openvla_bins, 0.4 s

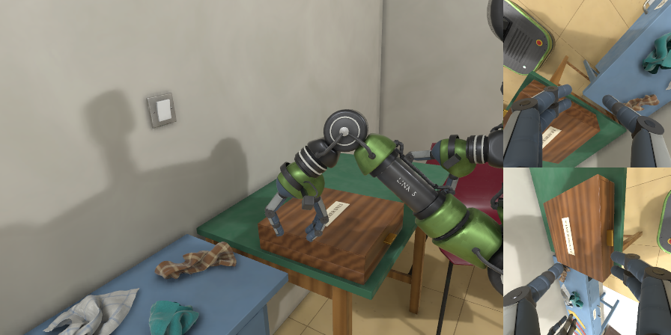R 387 45 827, -45 60 66, 64 73 -22, 69, tips 0 -44 145, 12 43 147, -12 42 146. L 90 129 715, -3 89 45, -100 -5 2, 45, tips 0 31 146, 12 -30 147, -12 -30 147. Base. Camera 1357, -10 -93 -34

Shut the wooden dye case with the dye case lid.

127 129 129 128 128 128 141 128 128 128 128 128 128 128 128 128 128 128 128 128 128 128 91 128 128 128 128 128 128 128 128 128 128 128 128
